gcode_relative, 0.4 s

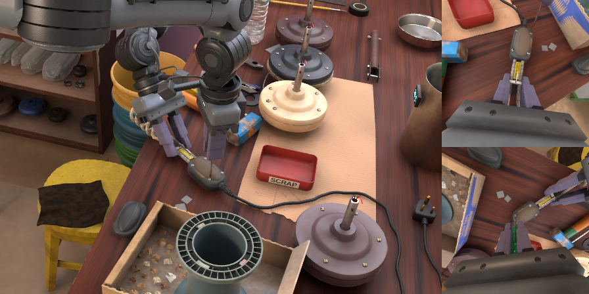R 518 21 109, 0 0 -100, -50 87 0, 13. L 432 100 21, 54 -36 -77, -56 -83 0, 25. Camera 642 -720 782, -11 74 -66, 97 23 9

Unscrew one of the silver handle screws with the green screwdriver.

T1 G91 G1 X-0.3 Y-0.2 Z-5.7 A-0.1 B0.1 C19.8 S0.3
T2 G91 G1 X0.0 Y0.0 Z0.0 A0.0 B0.0 C0.0 S0.3
